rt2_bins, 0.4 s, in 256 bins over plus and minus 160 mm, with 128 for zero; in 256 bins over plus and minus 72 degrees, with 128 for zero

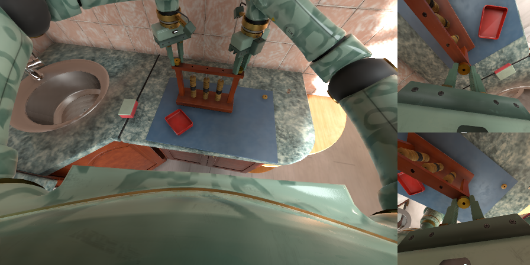R 533 -115 226, -1 1 -100, 63 -78 -1, 27. L 562 121 227, 1 0 -100, -58 81 0, 26. Base. Camera 102 4 559, 44 3 -90, 7 -100 0

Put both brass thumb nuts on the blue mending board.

0 128 128 131 128 128 148 255 128 128 130 128 128 148 255 128 128 128
